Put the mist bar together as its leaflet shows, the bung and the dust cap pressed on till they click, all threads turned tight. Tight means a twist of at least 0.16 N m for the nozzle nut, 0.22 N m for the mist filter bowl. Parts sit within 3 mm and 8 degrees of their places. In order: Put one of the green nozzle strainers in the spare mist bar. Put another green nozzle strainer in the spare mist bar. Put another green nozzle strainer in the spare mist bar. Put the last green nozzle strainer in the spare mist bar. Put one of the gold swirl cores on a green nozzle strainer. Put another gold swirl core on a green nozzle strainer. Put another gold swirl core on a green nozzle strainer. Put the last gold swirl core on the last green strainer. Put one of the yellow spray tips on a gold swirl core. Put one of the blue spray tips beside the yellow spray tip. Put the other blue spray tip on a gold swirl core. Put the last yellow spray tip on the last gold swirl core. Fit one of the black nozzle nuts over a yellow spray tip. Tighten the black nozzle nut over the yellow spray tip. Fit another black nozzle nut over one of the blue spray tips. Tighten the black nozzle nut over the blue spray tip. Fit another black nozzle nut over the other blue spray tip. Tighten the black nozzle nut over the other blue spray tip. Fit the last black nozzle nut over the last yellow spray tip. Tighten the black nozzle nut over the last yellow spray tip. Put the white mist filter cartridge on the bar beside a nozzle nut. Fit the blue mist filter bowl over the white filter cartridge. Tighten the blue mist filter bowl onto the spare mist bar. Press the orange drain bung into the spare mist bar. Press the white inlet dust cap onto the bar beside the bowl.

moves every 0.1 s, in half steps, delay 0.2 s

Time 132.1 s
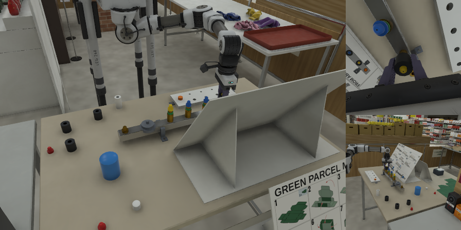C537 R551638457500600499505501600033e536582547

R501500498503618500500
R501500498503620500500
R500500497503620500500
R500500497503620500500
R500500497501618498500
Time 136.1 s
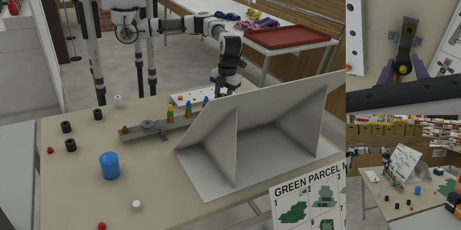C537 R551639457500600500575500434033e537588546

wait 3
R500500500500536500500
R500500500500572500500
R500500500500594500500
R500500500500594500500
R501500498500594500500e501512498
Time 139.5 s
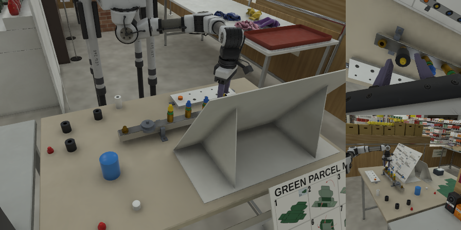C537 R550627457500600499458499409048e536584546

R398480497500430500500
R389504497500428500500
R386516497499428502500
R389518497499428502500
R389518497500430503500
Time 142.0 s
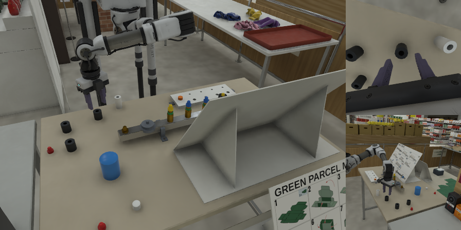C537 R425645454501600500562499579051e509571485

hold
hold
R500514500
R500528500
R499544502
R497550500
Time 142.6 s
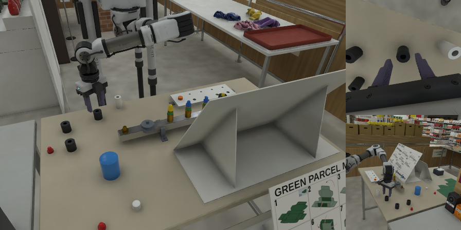C537 R424649454500600500561500579051e508573484

R500542500
R500528500499500502473
R500512500
hold
hold
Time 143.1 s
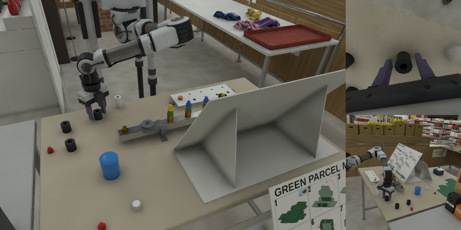C537 R424658454500600500561500579051e508577482

hold
hold
R500498500
R500486500
R503468500500496500500
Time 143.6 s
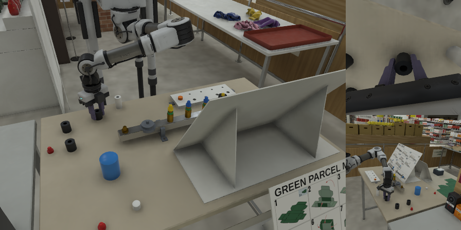C537 R424658454500600500561500579033e508577482

R514442499500482500500
R531422498500466500500
R561422497501456498500
R586436498501452498500
R603452496502450501500e557482591
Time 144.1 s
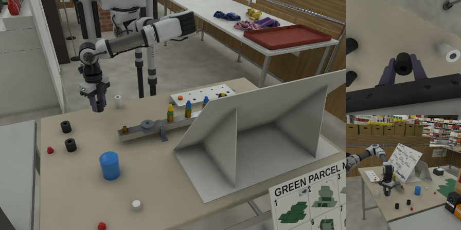C537 R430643454500600499545501589033e512569490

R610464497502450501500e554490594
R612470496500452500500e554512588
R612472496500452497500e549524581
R612472496501452498500e539518578
R613472497501450498500e527500579
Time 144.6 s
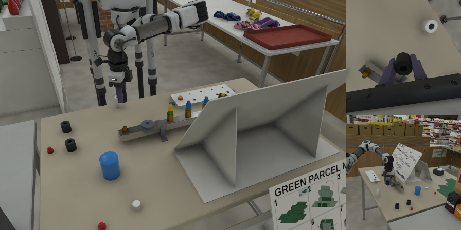C537 R457633453500600500504500600033e526569513

R613472497500450500500
R613472497500450500500
R613472494500452500500
R613472494500452497500
R613472497500452497500
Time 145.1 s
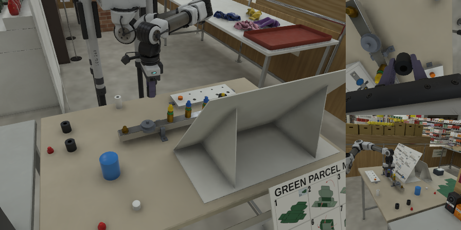C537 R486626452499600500462500592033e531567531

R613472497501450498500
R612472496500450500500e501494530
R612474496500452500500e500496521
R613482497498452499500e500496516
R609494496500452497500e501500508
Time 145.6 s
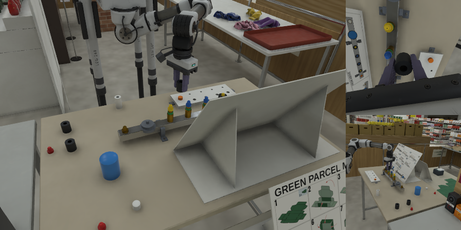C537 R514619451499600500427499568033e531565540

R588518496500458497500e503508503
R562538498500466500500
R533542499500480500500
R511532499500490500500
R500516500
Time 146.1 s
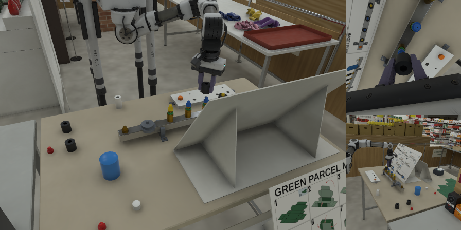C537 R534625450499600500408499540033e532567541

hold
R500500500
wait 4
R498500499
hold
hold
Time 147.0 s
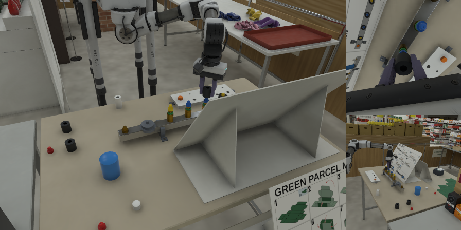C537 R533626450499600500408500540033e532568541

hold
R500502500
R498506499
R498510496
R498512496
R498512499
R500512500
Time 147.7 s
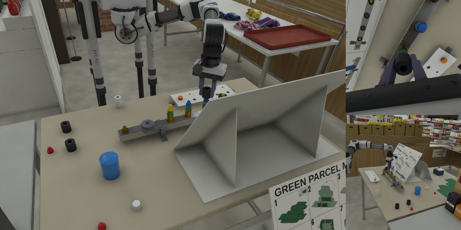C537 R533628449499600500408499540033e532569540

R502512501
R500514500
R500514500
R500512500
R500512500
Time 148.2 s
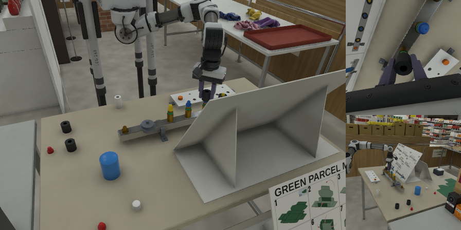C537 R533631449500600500408500540033e533570540

R500512500
R500512500
R500510500
R500512500
R500512500
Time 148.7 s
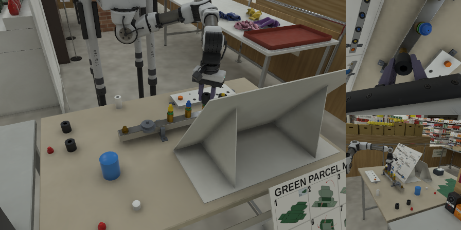C537 R533634449499600500408499540033e533571540

R500512500
R500512500
R500510500
hold
hold
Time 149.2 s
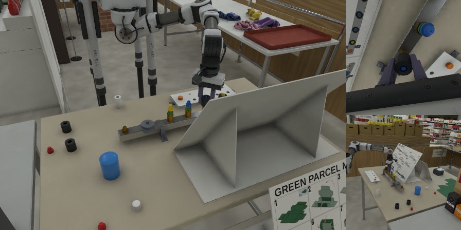C537 R533637449500600500408500540033e534572541

R497504500500546500500
R497504500500590500500
R497504500500616500500
R497504500500620500500
R497504500500620500500e507528501
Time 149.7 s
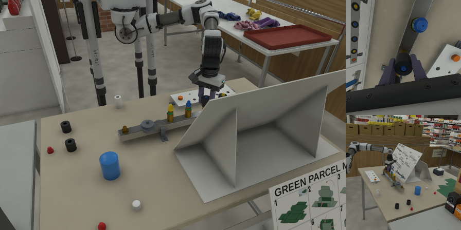C537 R533637450500600500430500571033e534575541

R497504500500620500500
R498504499501620498500
R500504500501620498500
R500504500501620498500
R500504500501620498500
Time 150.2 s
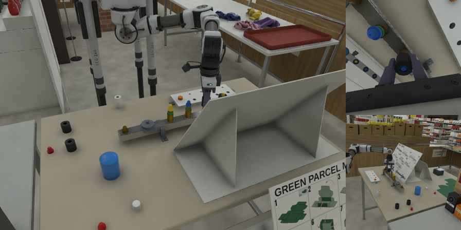C537 R533637450500600500524500597033e536580541

R498504499501620498500
R498504499501620498500e503520497
R500504497501620498500
R500504497501620498500
R500504497501620498500
